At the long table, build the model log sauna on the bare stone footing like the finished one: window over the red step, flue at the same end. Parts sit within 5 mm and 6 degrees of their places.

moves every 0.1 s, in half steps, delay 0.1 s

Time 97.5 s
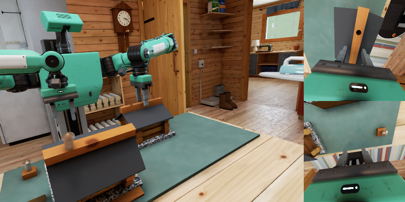C514 R413555408501600499419500442046e328494374 L484553450500600501443500582046e520489533

R435518449e418518505 L566472557e511498575
R429522446e415520511 L579488567e512508589
R429526446e419524514 L584500572e510520589
R433532447 L586508570e507526586
R441540452 L581514565e504528578
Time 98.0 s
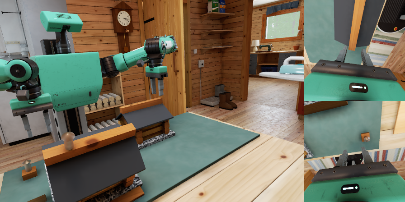C514 R396560394501600500419500442046e306500376 L503548466500600500443500582046e522491554

R451546462 L570518560e500524563
R469544477 L551520547
R483540489 L537522532
R494526497 L520518515
R498514500 L507512507
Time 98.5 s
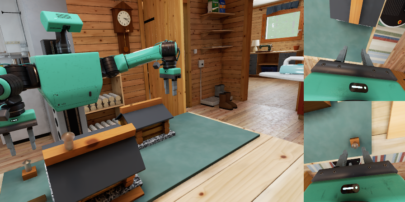C514 R387571386500600500419500442046e294507379 L518553479500600501443499582046e522497570

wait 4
L498502500
hold
hold
hold
R498516502500502500500
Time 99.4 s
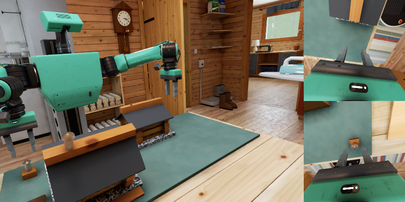C514 R387572386500600499419500442046e294508379 L518554479500600501443499582046e522498570

R498534502
R496542501
R498542502
R498534502
R498528502
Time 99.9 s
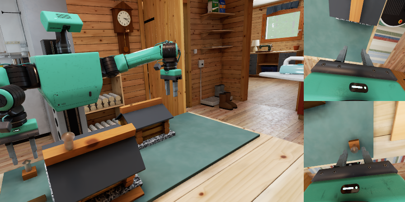C514 R387579386500600500418500443046e295510378 L518554479500600501443499582046e522498570

R500518500
R500510500
hold
hold
R498500502500500500460
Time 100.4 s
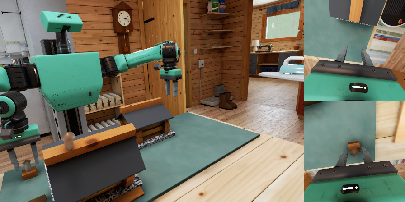C514 R387583386500600500418500443046e295512378 L518554479500600501443499582046e522498570

R498500502500500500460
R500502502500500500460
R500502502
hold
hold
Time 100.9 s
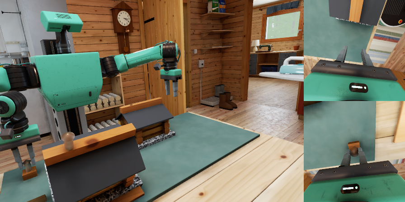C514 R386583386500600500418500443024e295512378 L519554479500600501443499582046e522498570

hold
hold
R498502502
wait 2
R498486502
R500464502e496482501
R504438503e500472502
R511422508e510470500
R526414516e527464494
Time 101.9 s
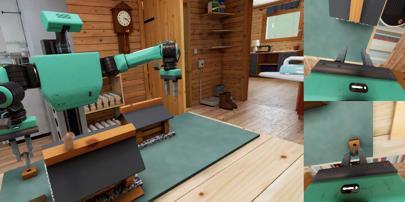C514 R387574386500600500418500443024e295509378 L518554479500600501443499582046e522498570

R541416525e542456490
R554422533
R561430540
R568440543
R572448546
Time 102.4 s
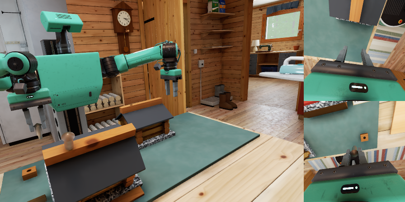C514 R400552394500600499418500443024e307498376 L519554479500600501443499582046e522498570

R575454548e590460496
R577458551e591460500
R579464551e592464504
R581466549e595466511
R581470551
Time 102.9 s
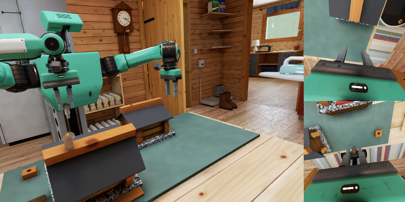C514 R421541408500600500418500443024e331488376 L519554479500600501443499582046e522498570

R581474551
R581478551
R581482551e593480529 L498500500
R583484554e592480535
R583486554e591486539
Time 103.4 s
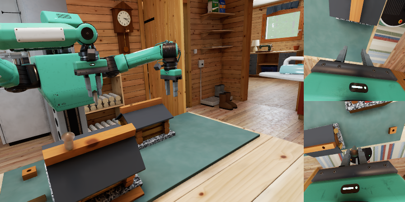C514 R443534422500600500418500443024e357482382 L519554479500600501443499582046e522498570

R583492554e589494540
R583496554e588496544
R579504551e582500545
R568512543
R548520530
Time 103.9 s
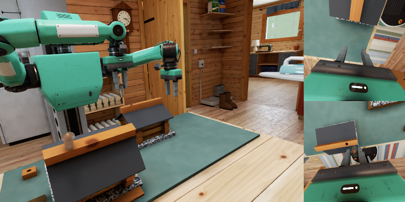C514 R466533436499600500418499442024e381479394 L519554479500600501443499582046e522498570

R527524518
R511520508
R500514502
hold
hold
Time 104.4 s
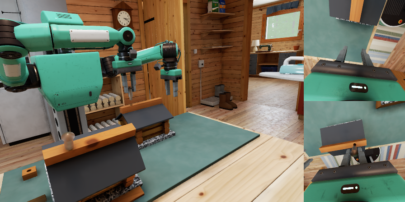C514 R472537440500600500418500443024e388482399 L519554479500600501443499582046e522498570

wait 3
R496500499
hold
R496500499
hold
hold
R496512501
R496522501
R496524501
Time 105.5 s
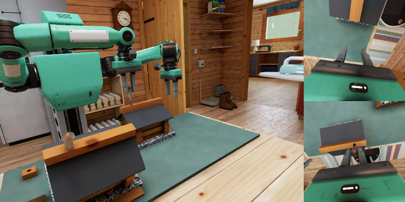C514 R471538440500600500418500442024e388482398 L519554479500600501443499582046e522498570

R498518500
R498516500
R498514502
R498516502
R496516501
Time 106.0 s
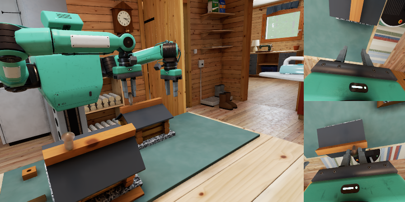C514 R471543440500600500418500443024e389485397 L519554479500600501443499582046e522498570

R496518499
R496522499
R496524499
R496526499
R498528500
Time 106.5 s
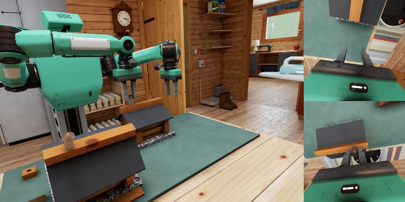C514 R471545440501600500418500442024e389486397 L519554479500600501443499582046e522498570

R498528500
R496524499
hold
hold
hold
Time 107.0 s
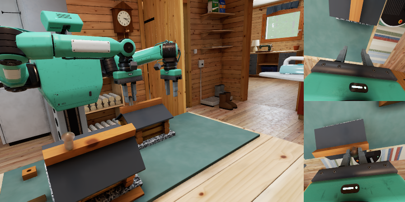C514 R471547440501600500418500442024e389487397 L519554479500600501443499582046e522498570

R496510499
R496504499500500502515
hold
hold
hold
R498496502
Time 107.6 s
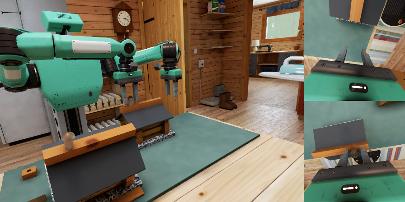C514 R471548440500600500418500442039e389487397 L519554479500600501443499582046e522498570

R498482500
R496464499500500498506e495476507
R489444502
R477432506500500500510
R454434511
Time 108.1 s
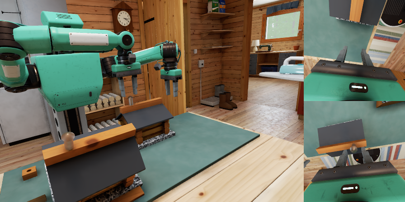C514 R470539440500600500418500442050e388483398 L519554479500600501443499582046e522498570

R435446516500500500505
R426456517
R428468517500500500506
R443476515
R460484510500500502505
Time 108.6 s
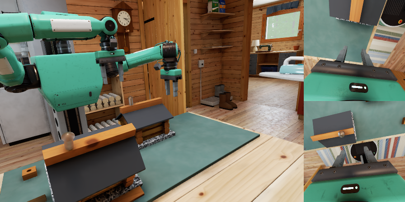C514 R453526444501600499418500442061e376475394 L519554479500600501443499582046e522498570

R477490506
R487494504
R494498501502500500500
R496500499
Re498494502
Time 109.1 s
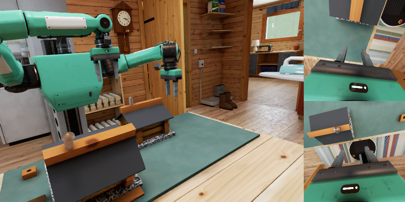C514 R449523445500600500418500442066e373473393 L519554479500600501443499582046e522498570

hold
hold
hold
hold
hold
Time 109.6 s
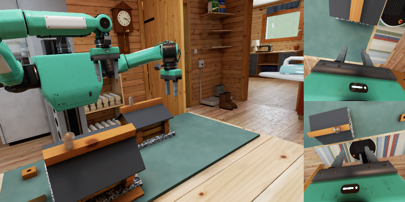C514 R449523445500600500418500442066e372472393 L519554479500600501443499582046e522498570

hold
hold
hold
hold
hold
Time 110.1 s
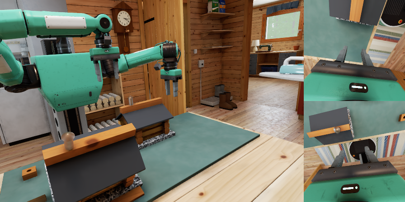C514 R449523445500600500418500442066e372472393 L519554479500600501443499582046e522498570

done
